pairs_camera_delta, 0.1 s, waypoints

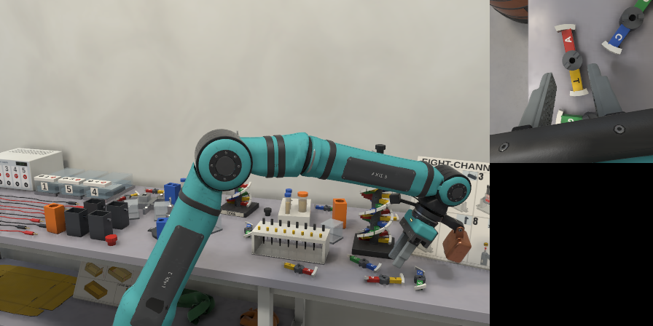R 386 244 1123, -46 85 26, 10 -24 96, 36. Base. Camera 590, -1 -97 -25

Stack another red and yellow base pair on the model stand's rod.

position x=+0 y=+16 z=+4 rotation rx=-0.1 ry=+0.0 rz=+0.1 | base forward=+0 left=+0 turn_left=+0.0
